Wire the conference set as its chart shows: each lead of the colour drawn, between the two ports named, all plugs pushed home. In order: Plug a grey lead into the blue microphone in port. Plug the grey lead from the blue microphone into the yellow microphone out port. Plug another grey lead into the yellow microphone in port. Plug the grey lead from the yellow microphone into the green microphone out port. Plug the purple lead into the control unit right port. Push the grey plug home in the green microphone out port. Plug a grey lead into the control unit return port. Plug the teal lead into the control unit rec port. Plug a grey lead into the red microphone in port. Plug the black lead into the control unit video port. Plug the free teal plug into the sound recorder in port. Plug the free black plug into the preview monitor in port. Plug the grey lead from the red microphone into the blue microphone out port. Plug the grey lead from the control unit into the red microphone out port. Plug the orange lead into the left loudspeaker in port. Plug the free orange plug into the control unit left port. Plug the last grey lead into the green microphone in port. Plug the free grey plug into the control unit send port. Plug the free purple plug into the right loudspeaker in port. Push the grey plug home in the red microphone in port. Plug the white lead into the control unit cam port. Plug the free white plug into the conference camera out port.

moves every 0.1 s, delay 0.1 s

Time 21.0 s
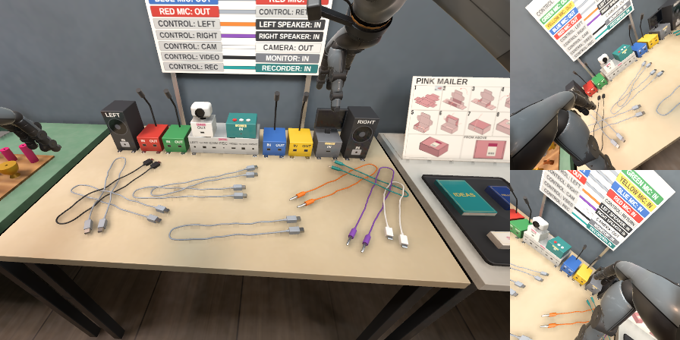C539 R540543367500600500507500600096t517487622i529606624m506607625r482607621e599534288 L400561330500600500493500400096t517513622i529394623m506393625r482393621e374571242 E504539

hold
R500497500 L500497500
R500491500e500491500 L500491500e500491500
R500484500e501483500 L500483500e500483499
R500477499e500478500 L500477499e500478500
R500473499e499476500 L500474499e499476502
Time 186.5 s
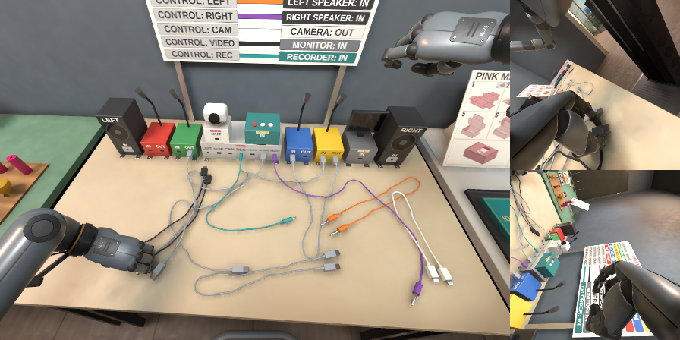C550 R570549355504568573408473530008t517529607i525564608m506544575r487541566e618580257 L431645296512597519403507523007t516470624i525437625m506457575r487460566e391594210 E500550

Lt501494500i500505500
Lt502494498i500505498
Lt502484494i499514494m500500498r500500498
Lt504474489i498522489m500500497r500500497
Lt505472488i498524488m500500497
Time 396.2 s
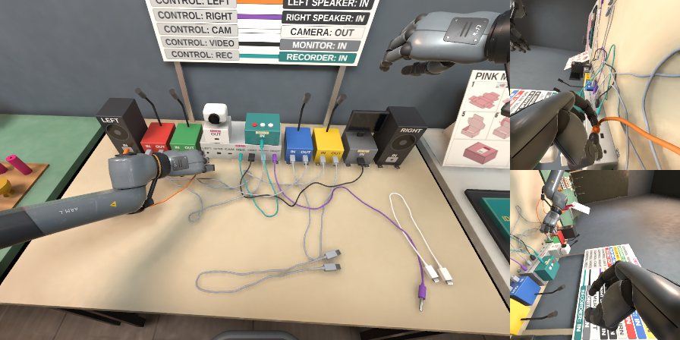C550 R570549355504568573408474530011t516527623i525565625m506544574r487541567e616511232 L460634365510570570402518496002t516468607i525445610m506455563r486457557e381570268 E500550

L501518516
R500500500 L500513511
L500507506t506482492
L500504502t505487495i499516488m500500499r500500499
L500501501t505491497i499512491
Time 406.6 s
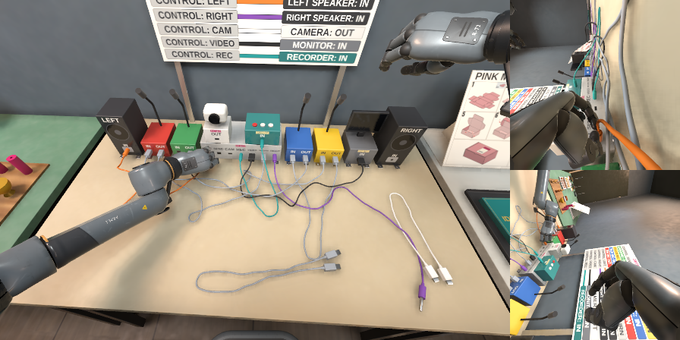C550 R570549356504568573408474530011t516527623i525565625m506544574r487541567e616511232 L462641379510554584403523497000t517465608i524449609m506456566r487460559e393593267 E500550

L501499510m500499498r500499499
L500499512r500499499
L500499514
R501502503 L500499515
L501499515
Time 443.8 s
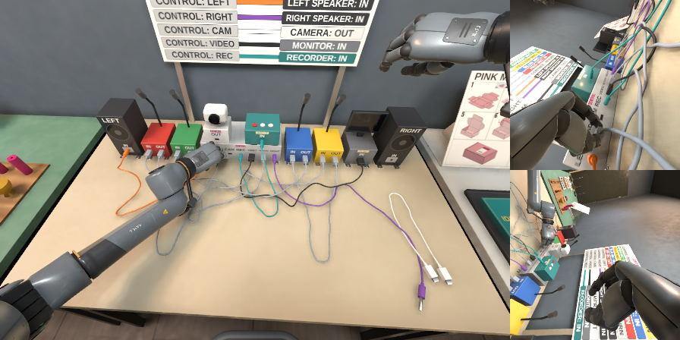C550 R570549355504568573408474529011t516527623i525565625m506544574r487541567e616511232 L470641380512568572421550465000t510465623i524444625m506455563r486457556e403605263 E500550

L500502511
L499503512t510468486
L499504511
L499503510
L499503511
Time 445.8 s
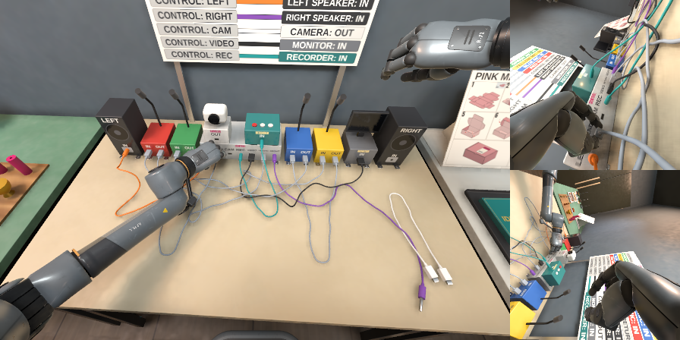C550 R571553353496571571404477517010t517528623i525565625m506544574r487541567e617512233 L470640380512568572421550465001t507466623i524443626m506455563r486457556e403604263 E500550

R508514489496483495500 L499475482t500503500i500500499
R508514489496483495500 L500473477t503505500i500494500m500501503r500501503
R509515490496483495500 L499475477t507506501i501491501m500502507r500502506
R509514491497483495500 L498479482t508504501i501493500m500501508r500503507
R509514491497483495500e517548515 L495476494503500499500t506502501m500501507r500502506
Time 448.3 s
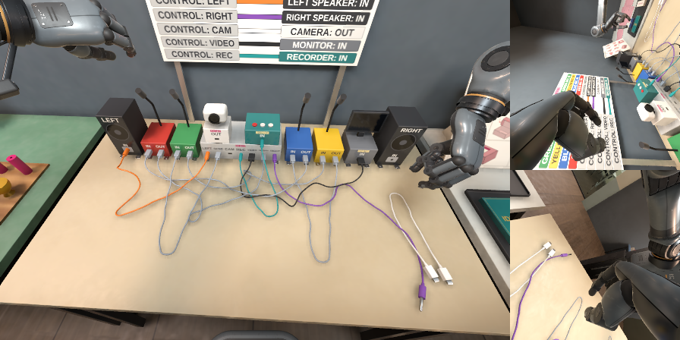C550 R588594324452587510494508400010t517528623i525565625m506544574r487541567e624549260 L434550364505568573406527481011t516473624i525435625m506456575r487460566e376527247 E500550

R508513489499482499500e498488504 Le501498501
R507512490499482498500e498484503
R507512490499482498500e497485505
R506511489498481499500e497488505 L499500500
R507511489498482499500e498491503
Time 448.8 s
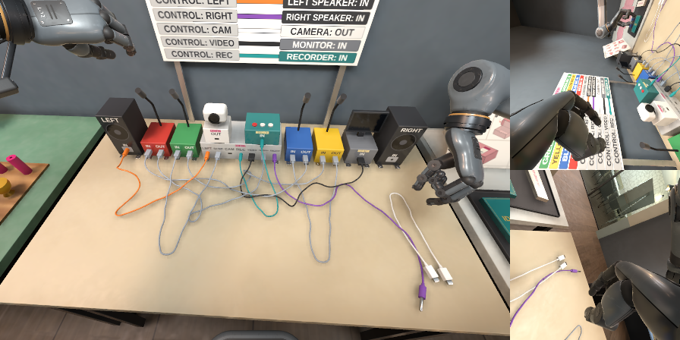C550 R592601317454588492528506404010t517528623i525565625m506544574r487541567e623542262 L435550364505568573405527481011t516473624i525435625m506456575r487460566e376526247 E500550

R507512490498482498500e498492503
R507512490498482498500e498493503
R506511490497482498500e498496504
R506510489497482498500e498495503
R506510489498482498500
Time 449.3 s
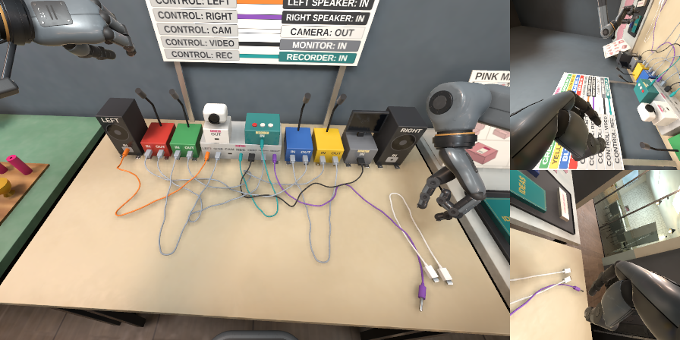C550 R596608311463589473559500420010t517528623i525565625m506544574r487541567e622538265 L434550364505568573405527481011t516473624i525435625m506456575r487460566e376526247 E500550

R507510489498482497500
R507511489497482497500
R506511489497483497500
R506511489498482497500
R506511489498482496500
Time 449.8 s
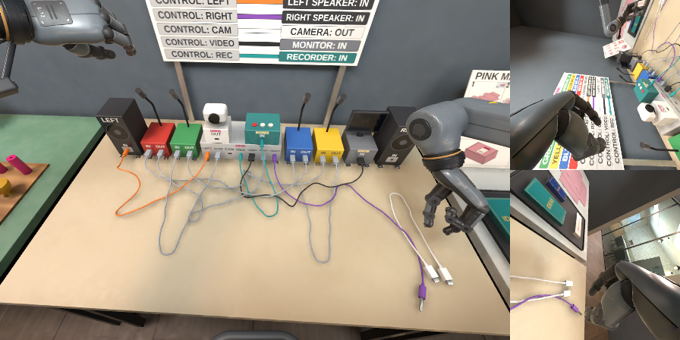C550 R600614304479588458583494444010t517528623i525565625m506544574r487541567e622538265 L434550364505568573405527481011t516473624i525435625m506456575r487460566e376526247 E500550

R505513488498483496500
R505516488498483496500
R507520487498482495500
R507524486498482495500
R506528488499486497500
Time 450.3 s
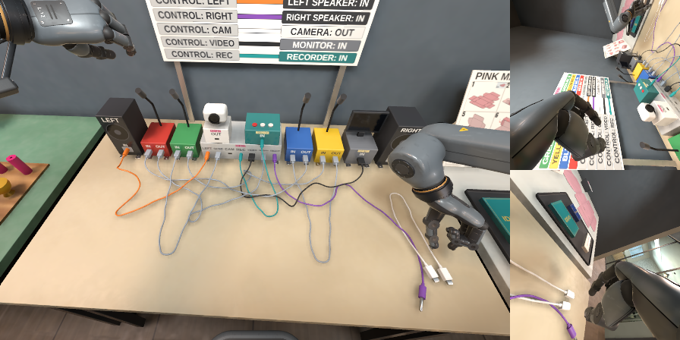C550 R605623296502587451596485476010t517528623i525565625m506544574r487541567e622539264 L434550364505568573405527481011t516473624i525435625m506456575r487460566e376526247 E500550

R505529490500490498500
R503525492500493498500
R502518494500496499500
R502510497500498499500
R501504499
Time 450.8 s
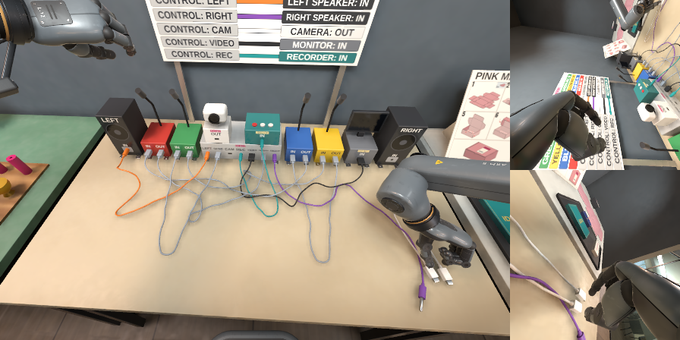C550 R607635292512586451598481491010t517528623i525565625m506544574r487541567e622544266 L434550364505568573405527481011t516473624i525435625m506456575r487460566e376526247 E500550

hold
hold
R500500499
hold
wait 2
R500506497498501500500
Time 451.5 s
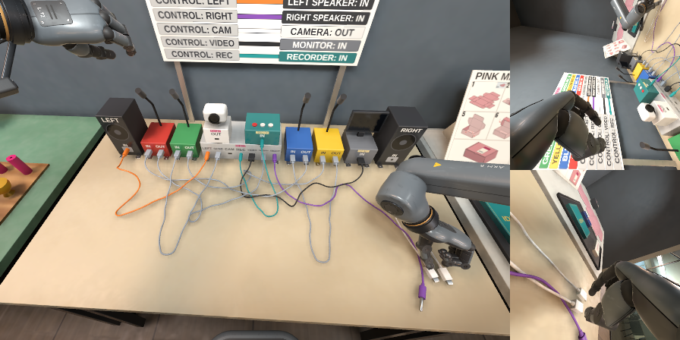C550 R607636292513586451598481491010t517528623i525565625m506544574r487541567e622544266 L434550364505568573405527481011t516473624i525435625m506456575r487460566e376526247 E500550

R501512494496502499500
R501514494496502499500
R501513496497502499500e497508508
R500511497498501500500e496505507
R500509499
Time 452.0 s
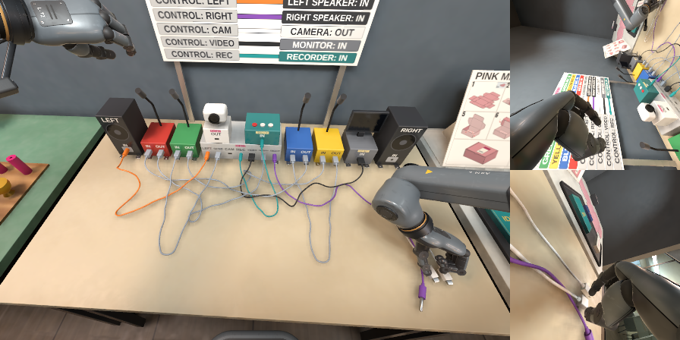C550 R608642289512583446597479489010t517528623i525565625m506544574r487541567e621548269 L434550364505568573405527481011t516473624i525435625m506456575r487460566e376526247 E500550

R500507500
R500506499
Rt502499501
Rt502502501i499494500
R502504498t502502501
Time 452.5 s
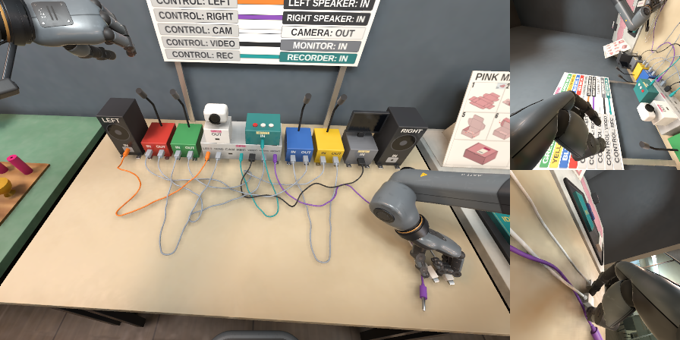C550 R608644289512583446597479489008t514530623i525565625m506544574r487541567e620550270 L435550364505568573405527481011t516473624i525435625m506456575r487460566e376526247 E500550

Rt502503501i499493500
Rt503501500i500497499
R502504498499500499500t504511497i499487495m500500499r500500498
Rt505522493i498477490m500500497r500500497
Rt506528490i498473487
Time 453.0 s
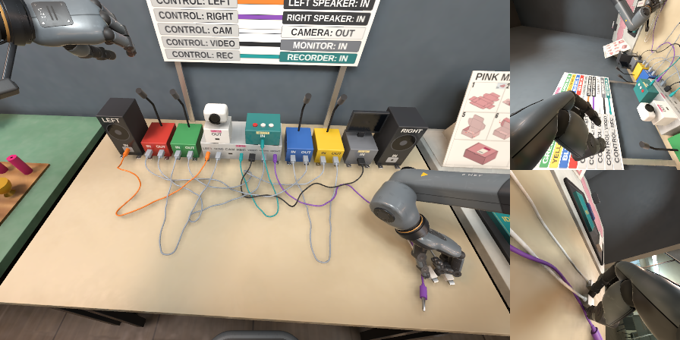C550 R608644290511583445597479489004t514531623i525559625m506544574r487541566e620550271 L435550364505568573405527481011t516473624i525435625m506456575r487460566e376526247 E500550

R501503498m500500497r500500497
Rm500500497r500500497
R501503498500500500500t508526490m500500497
Rm500500497r500500497
hold
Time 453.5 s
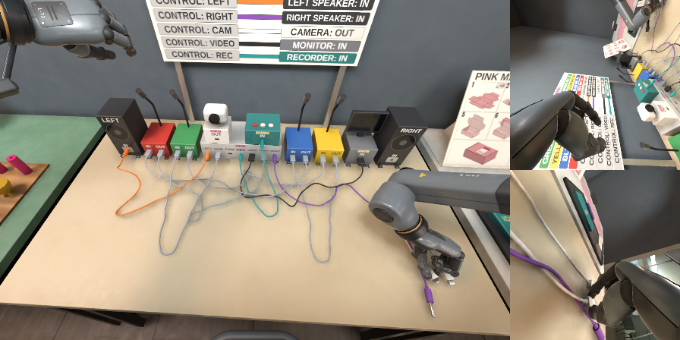C550 R608644289512583445597478489001t511534623i524557625m506544569r487541562e620550271 L435550364505568573405527481011t516473624i525435625m506456575r487460566e376526247 E500550

Rm500500497r500500497
hold
R501496498
R501485498500501501500m500500497r500501498
R499475500500505500500t509522492i498477489
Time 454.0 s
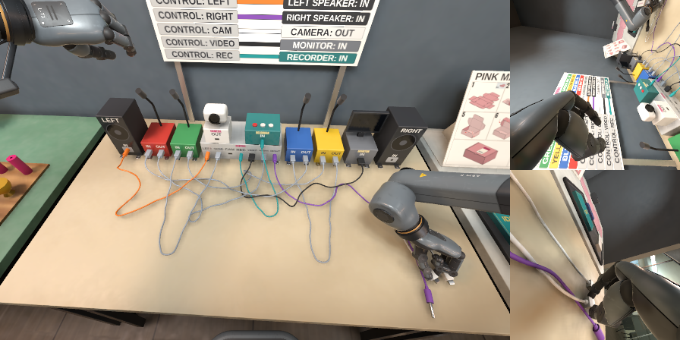C550 R608644289512583445597478489000t510534623i524557625m506544566r487541558e620549270 L435550364505568573405527481011t516473624i525435625m506456575r487460566e376526247 E500550

R496471500500510500500t508515496i499484494m500501498r500501499
R492475501500514500500t508517495i499483493r500502499
R490486500500517500500t507519494i498480491
R489495500499518500500t507522492i498477489r500501500
R489499500499519500500t507524491i498475488
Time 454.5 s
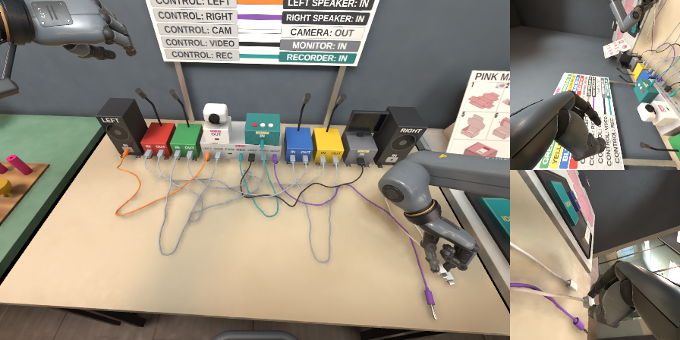C550 R605632289501583445593479469001t512534623i524558625m506545563r486543556e622544267 L435550364505568573405527482011t516473624i525435625m506456575r487460566e376526247 E500550

R489500501500519500500t507517495i499481492
R489501501500518500500t507514496i499485494
R490502501500519500500t507511497i499487495
R492502503500519501500t506513496i499486494
R493503506500519501500t505512497i499487495
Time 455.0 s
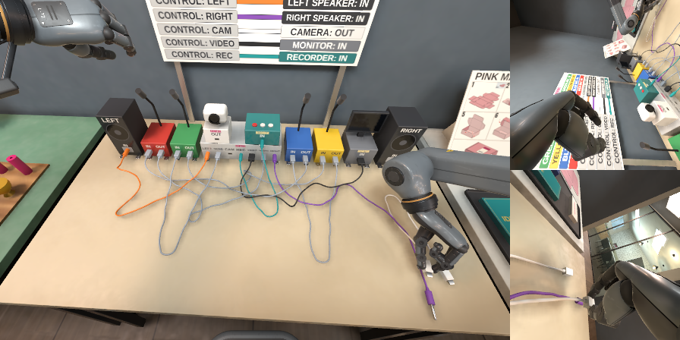C550 R598632290481583447576478439002t512533623i524558625m506545563r486543556e621548268 L434550364505568573405527481011t516473624i525435625m506456575r487460566e376526247 E500550

R494503507500519500500
R495503508500518500500t505516496i499485494
R496504510500518501500t505519495i499483493
R497504512500519501500t505516495i499485494
R498504513500519500500t505518494i498482492
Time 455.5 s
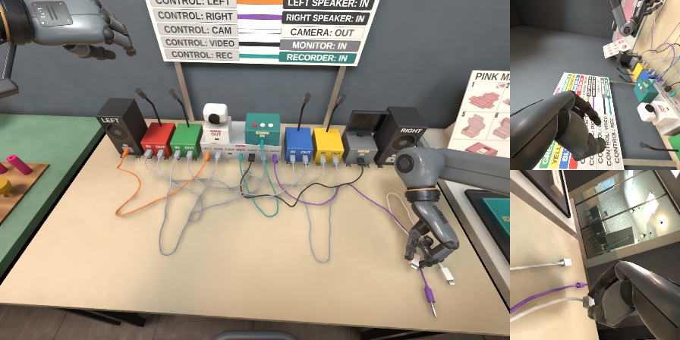C550 R594633295464583457550478416002t512533623i524558625m506545563r486543556e621551269 L434550364505568573405527481011t516473624i525435625m506456575r487460566e376526247 E500550

R496506511500519500500t506520493i498480491
R491508509500519500500t506522492i498477489
R482510502500515500500t507524491i498475488e500504499
R470511492501509500500t508525491i498474487e501502498
R465511486e501503497
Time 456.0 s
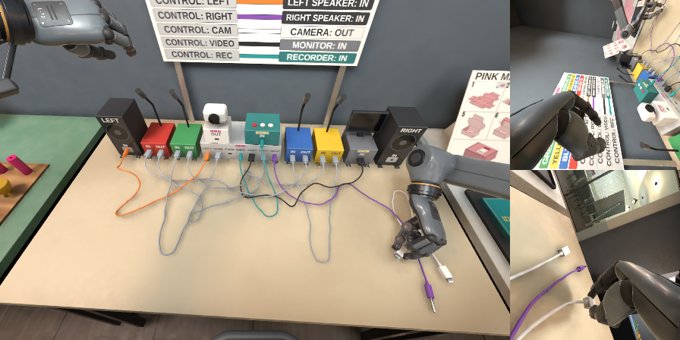C550 R589637300452583471519478404000t509534623i524557625m506545563r486543556e620554269 L434550364505568573405527481011t516473624i525435625m506456575r487460566e376526247 E500550

R469510484e500504499
R475509486500500501500
R481508490
R486506493t510518495i498482492
R491503495t510511498i499489496
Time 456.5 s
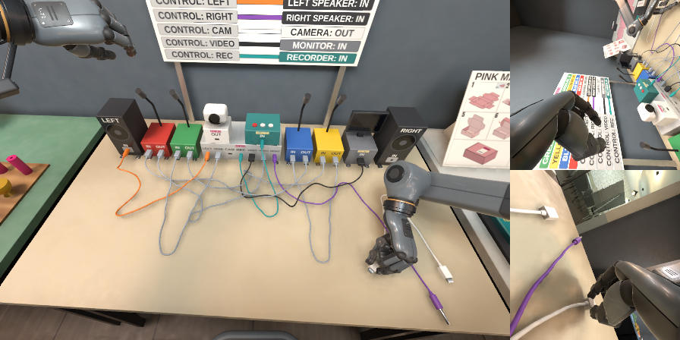C550 R573643294451583473516478404000t508534622i524556625m506545563r486543556e620557269 L434550364505568573405527481011t516473624i525435625m506456575r487460566e376526247 E500550

R495502497
Rt508512497i499488495
R500500500t505513496
hold
hold
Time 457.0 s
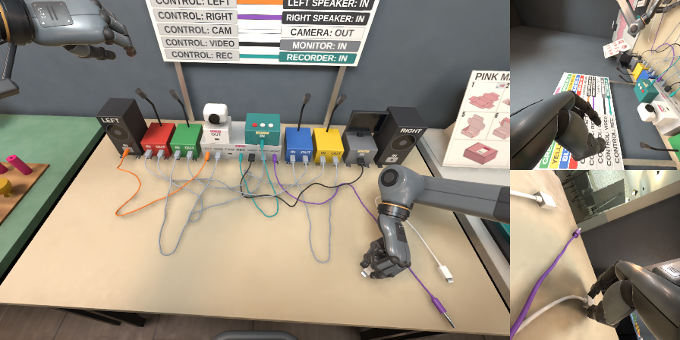C550 R571644292451583473516478404003t513532624i524558625m506545563r486543556e620558269 L434550364505568573405527481011t516473624i525435625m506456575r487460566e376526247 E500550

Rt502507499i500494498
Rt501500500i500500501
Rt500499500i500501500
Rt500498500i500501500
Rt500498500i500502499
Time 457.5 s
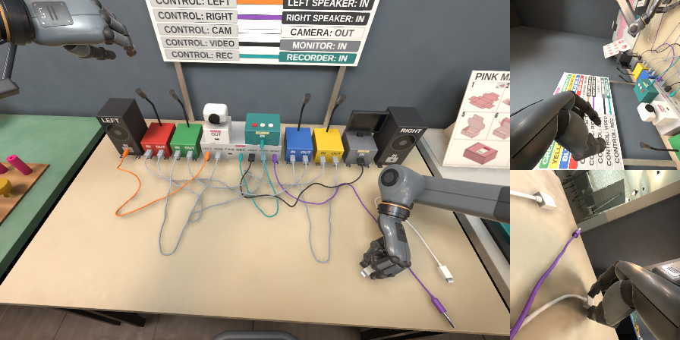C550 R571644292451583473516478404005t512531624i525559626m506545563r486543556e620558269 L434550364505568573405527481011t516473624i525435625m506456575r487460566e376526247 E500550

Rt500498500i500503500
Rt502493500i501508500m500499504r500498504
Rt503494500i501508500m500498507r500497506
Rt504496500m500499508r500498507
Rt504498500m500500506r500499506
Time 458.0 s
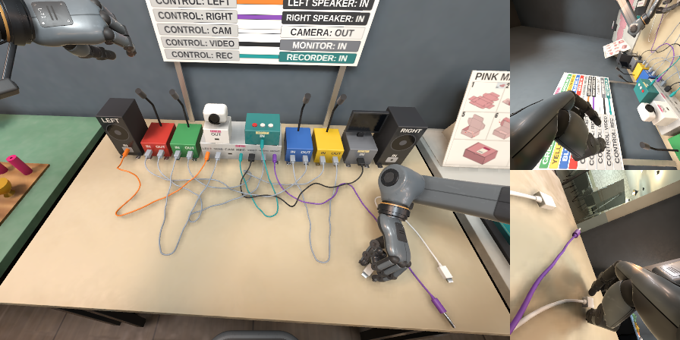C550 R571644292451583473516478404013t513526624i525566625m506544567r487541560e620558269 L434550364505568573405527481011t516473624i525435625m506456575r487460566e376526247 E500550

Rt504498500m500500505r500500504
Rt504498500m500500503
R501497500r500500501
R501490500t504498501r500500501
R500482500t501499501m500500501
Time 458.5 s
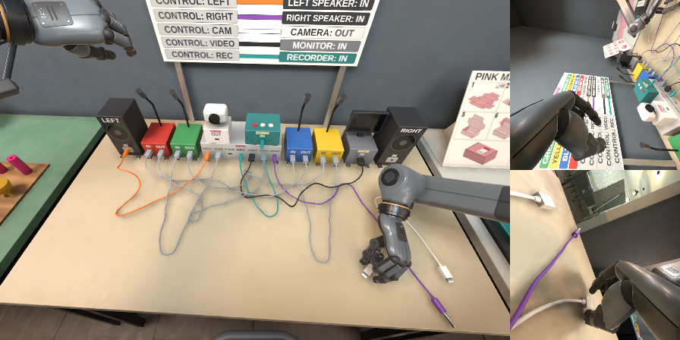C550 R571643292451583474516479404016t517524623i525569625m506543574r487540566e620557269 L435550364505568573405527481011t516473624i525435625m506456575r487460566e376526247 E500550

R500475500t499501500
R500471500
R500469500
R501471499500500500500t499500500
R501475500
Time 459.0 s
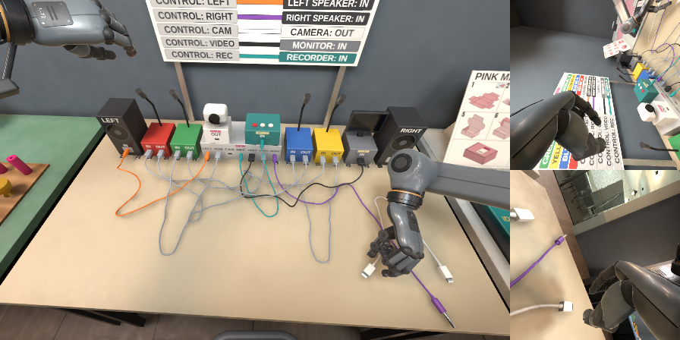C550 R571630292450583474515479404016t517524624i525569625m506543575r487540567e622550265 L434550364505568573405527482011t516473624i525435625m506456575r487460566e376526247 E500550

R500483500
R500492500
hold
hold
hold
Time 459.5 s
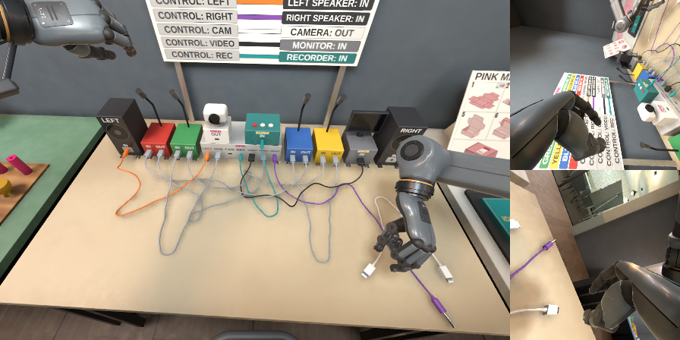C550 R571622292450583474515479403016t517524624i525569625m506543575r487540567e623546263 L435550364505568573405527481011t516473624i525435625m506456575r487460566e376526247 E500550

Rt500499500i500502500
Rt500492502i501511502
Rt500479502i502524502
Rt500470499i503530499
Rt500472496i502524496
hold
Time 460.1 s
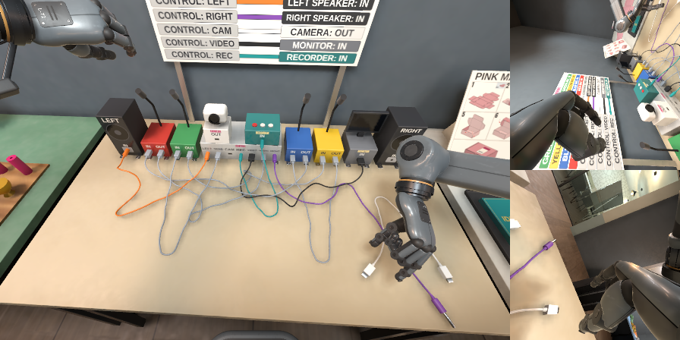C550 R571622292450583474515479404047t517505626i528592627m506543575r487540567e623547263 L434550364505568573405527481011t516473624i525435625m506456575r487460566e376526247 E500550

hold
hold
hold
hold
R505500498500492501500t500512502i499496500
R510500496499485502500t500517500i499491500
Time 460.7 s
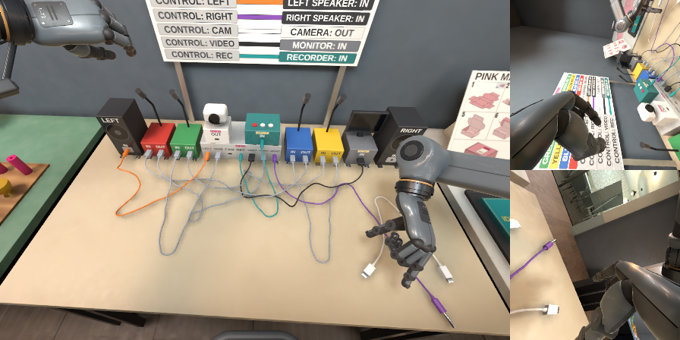C550 R571622292450583474515479404069t517487622i529602625m506543575r487540567e623547263 L434550364505568573405527481011t516473624i525435625m506456575r487460566e376526247 E500550

R512500495499483502500t500517497i499490500
R512500495499482502500t500513491i499493499
R511500494499482502500t501512486i500493493
R511501494499482502500t500511488i499490487
R512501495498482502500t500510493i499489485
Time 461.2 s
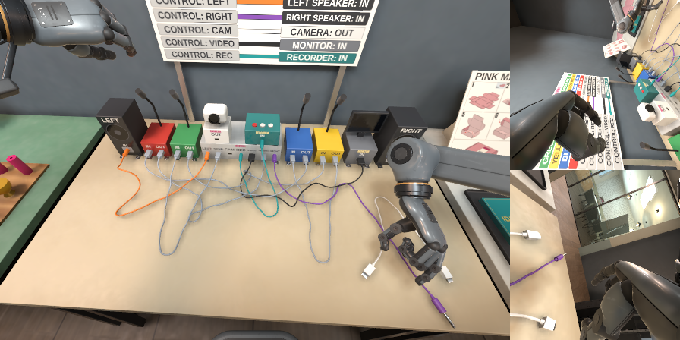C550 R577622289457580458546479414038t517511615i527588624m506543575r487540567e622548265 L434550364505568573405527481011t516473624i525435625m506456575r487460566e376526247 E500550

R512500495498482502500t500510498i499490490e496498506
R511501494498482502500t500505499i499490495e497494506
R511501494498482501500t500504500i499491499e496489508
R511502494498483501500e495489509
R511503494498482501500t500501500i500495500e497491506
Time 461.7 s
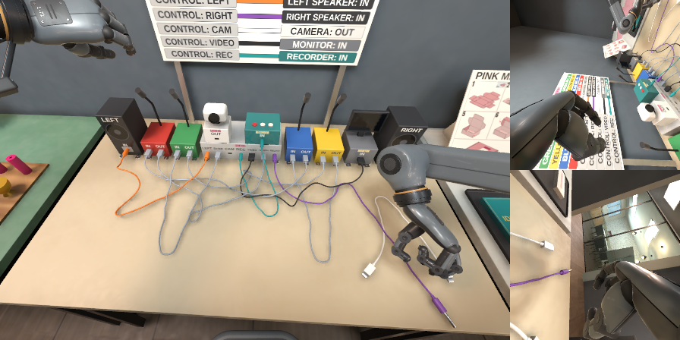C550 R584622285471577443573479435017t517523608i526570609m506543575r487540567e621545269 L435550364505568573405527482011t516473624i525435625m506456575r487460566e376526247 E500550

R511503494498482501500e497493505
R512504494498483501500t500502500e498495503
R512505494498483501500t500499500e498497503
R512505494498482501500t500502499i500497499m500500499r500500499e498495503
R512507493498482501500t500501500i500501500m500501500r500500501e497494504
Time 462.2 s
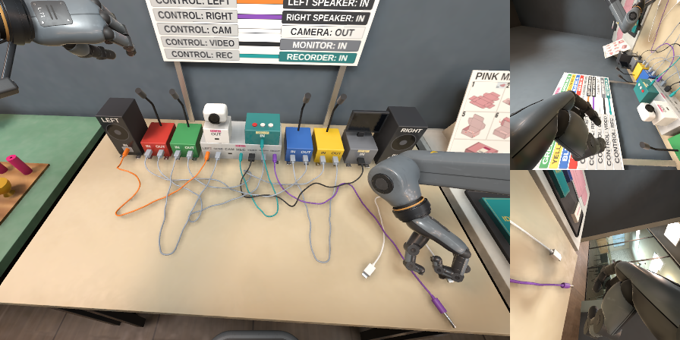C550 R591624281490574433590479463013t517525608i526565609m506543575r487540567e619542271 L435550364505568573405527482011t516473624i525435625m506456575r487460566e376526247 E500550

R512508493498482501500t500502499i500499499r500500499e496494505
R512509493498482500500t500501500i500501500r500500501e496494506
R512512493497483500500
R511518493498485500500i500501501m500499500
R510522493499487500500
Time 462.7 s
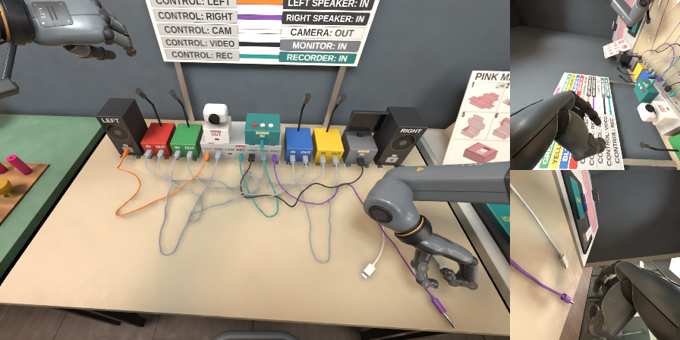C550 R599630277513570430598479497011t517527607i526565608m506544575r487540567e618539274 L435550364505568573405527481011t516473624i525435625m506456575r487460566e376526247 E500550

R507521494499491500500
R504516497499496500500
R502509499500499500500
R501504500
hold
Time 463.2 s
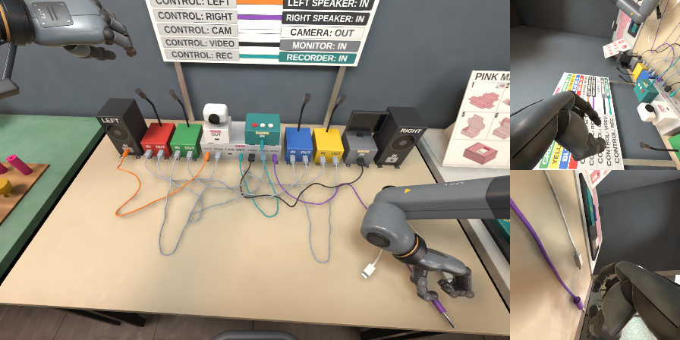C550 R603639274522569431597479511011t517527607i526566609m506543575r487540567e616544276 L434550364505568573405527481011t516473624i525435625m506456575r487460566e376526247 E500550

hold
hold
R501506497
R503512494
R503514493
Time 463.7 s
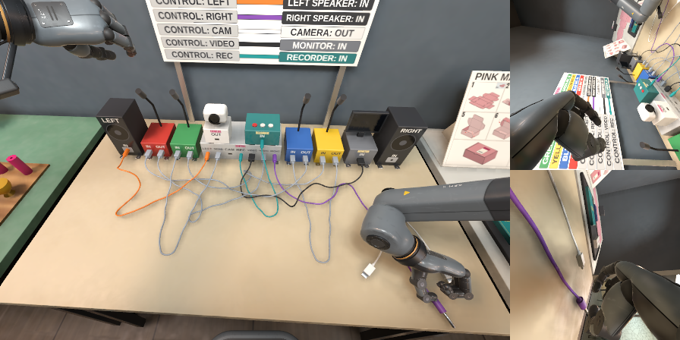C550 R603641274522569431597479511011t517527607i526566609m506543575r487540567e616545277 L434550364505568573405527481011t516473624i525435625m506456575r487460566e376526247 E500550

R502514495
R501512497
R500510499
R499508500
R500505500
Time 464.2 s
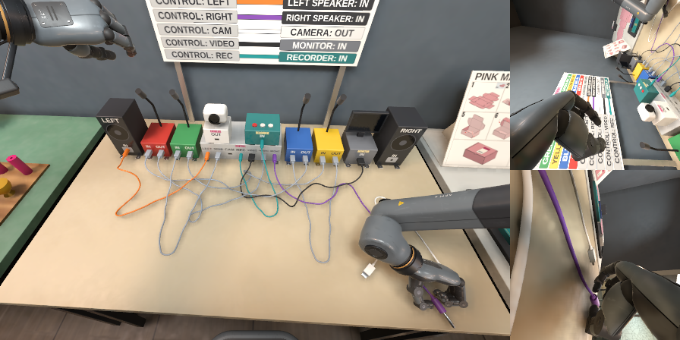C550 R604647272522569431597479511011t516527607i526566609m506543575r487540567e615549278 L434550364505568573405527481011t516473624i525435625m506456575r487460566e376526247 E500550

hold
R501504500t501504501i499495500
hold
hold
Ri499495500
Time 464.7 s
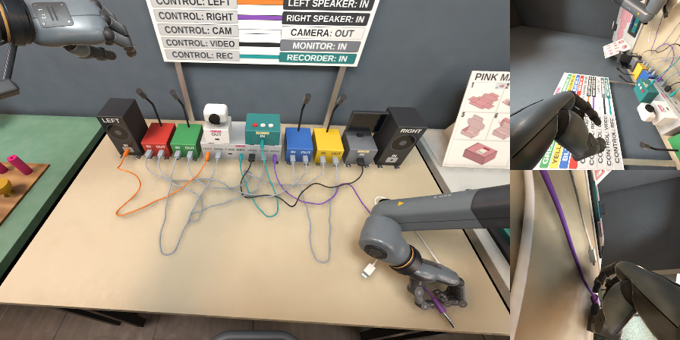C550 R604647272523569431597478510007t516531607i526565609m506543575r487540567e616549279 L435550364505568573405527482011t516473624i525435625m506456575r487460566e376526247 E500550

hold
Rt501501500
Rt501501500i499495500
Rt501502500
Rt501502500
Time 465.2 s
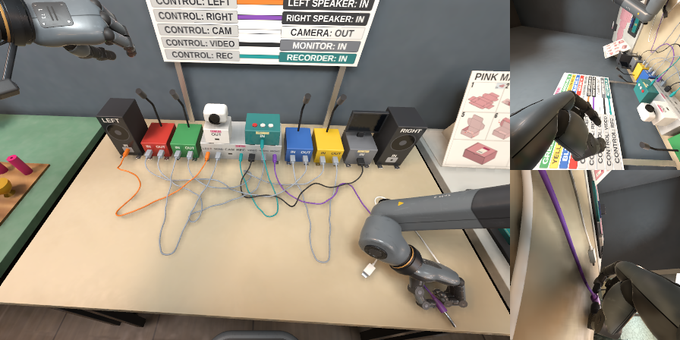C550 R605647272523569432597478510004t517533607i525563609m506543575r487540567e615549279 L435550364505568573405527482011t516473624i525435625m506456575r487460566e376526247 E500550

Rt501503500i500495500
hold
Rt500502500
Rt500498500i500499500r500500499
Rt501500499i500497499m500500499
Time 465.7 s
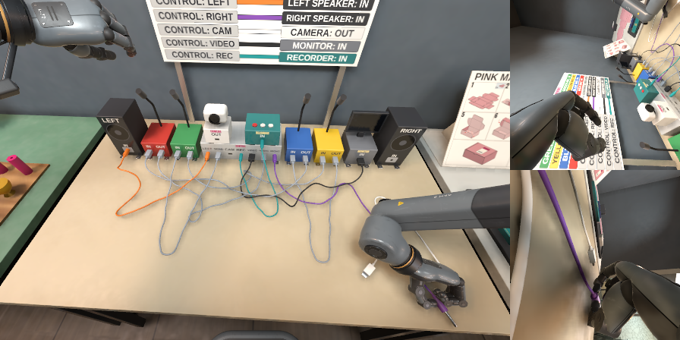C550 R605647272523569432597478510001t517535607i525562609m506543575r487540567e615549279 L435550364505568573405527482011t516473624i525435625m506456575r487460566e376526247 E500550

Rt501503498i500495498m500500497r500500497
Rt501504498i499494498r500500497
R499502500m500500497r500500497
R499499500m500500497r500500497
R499497500m500500497r500500497
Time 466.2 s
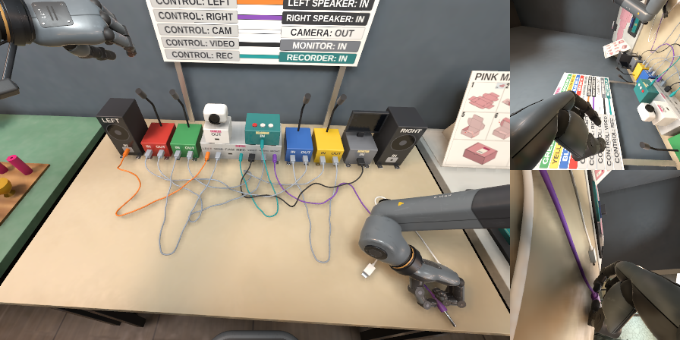C550 R604647272523569432597479510000t517536606i525561608m506543571r487540563e615549279 L435550364505568573405527481011t516473624i525435625m506456575r487460566e376526247 E500550

R500494499t501504499i500495498m500500497r500500497
R500494500t501502500i500497499m500500497r500500497
R500497500t500501500i500498499m500500497
Rm500501498r500501499
Ri500498499
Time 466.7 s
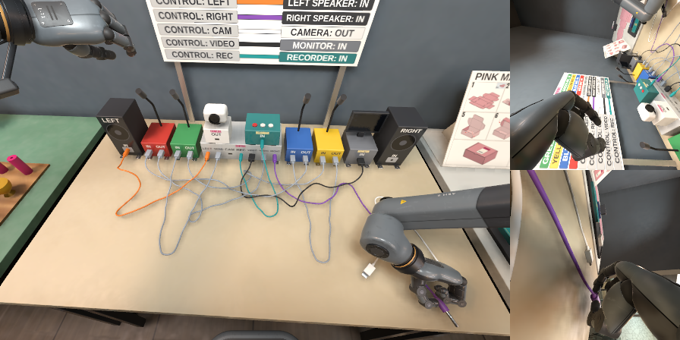C550 R604645272522569431597479510001t517535607i525560608m506544567r487540559e616548278 L434550364505568573405527482011t516473624i525435625m506456575r487460566e376526247 E500550

Rm500500501
R500494500t501504498i500496498r500500501
R500484500500501501500t501507497i499493497m500500501r500501500
R501472500500503501500t501508496i499492496m500501498r500501499
R502461501500506501500t501509497i499491496r500501498
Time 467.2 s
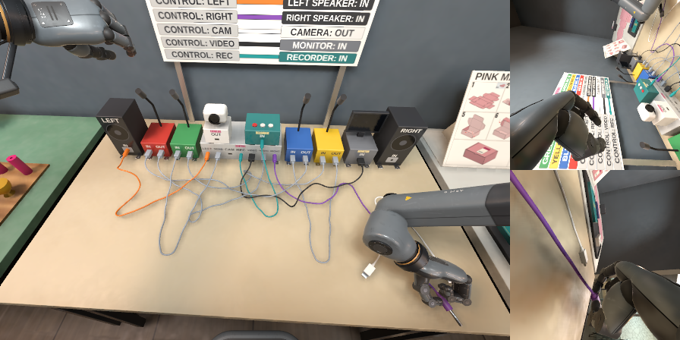C550 R604641272521569431598480509000t517535606i525560608m506544567r487542559e617545276 L434550364505568573405527481011t516473624i525435625m506456575r487460566e376526246 E500550

R503459503501509502500t502511495i499489494m500500497
R504464507502514503500t503513494i499488493m500500498r500500498
R505472511502517504500t504514493i499486491
R505479513501518504500t505516492i499484490
R504485514502518504500t505515492r500501500
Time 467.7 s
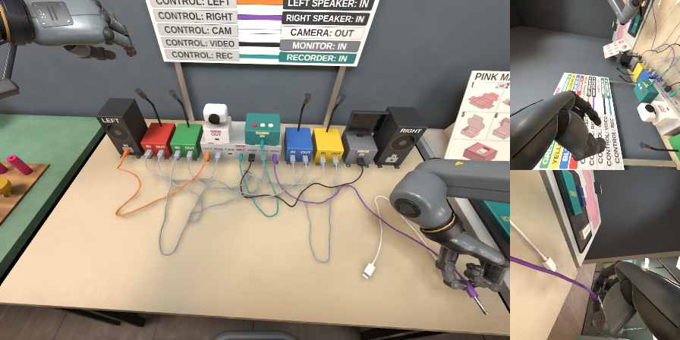C550 R605622276500573431598486486000t516536606i525560609m506545564r486542557e622534262 L435550364505568573405527482011t516473624i525435625m506456575r487460566e376526247 E500550

R504488514503518504500t504511495i499488493m500501499r500501499
R504490513503518504500t503507497i499492495
R504492512503518504500m500500499
R504493512503518503500t503507497
R504493513503518503500
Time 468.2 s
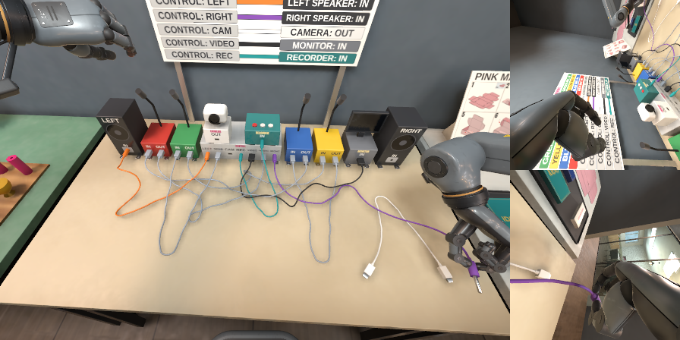C550 R606616283472575440588495453000t516536607i525560609m506545563r486543556e623532257 L434550364505568573405527482011t516473624i525435625m506456575r487460566e376526247 E500550

R503494513504518502500
R503495513504519502500
R503495513504519502500t503508496i499491494m500500501r500500501
R503495513504518501500
R503495513503518501500t503507497
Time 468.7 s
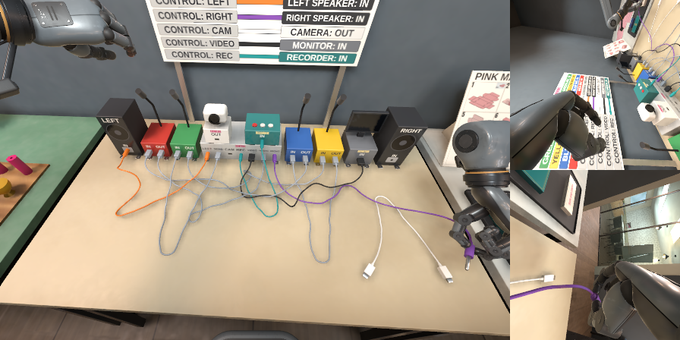C550 R607613292451578460566502425000t516536607i525560609m506545563r486543556e623531255 L434550364505568573405527482011t516473624i525435625m506456575r487460566e376526247 E500550

R502496513503518501500i499492495
R502496513503518500500
R502496513503518500500
R502497513502519500500
R502498513502519500500t502508497i499491495
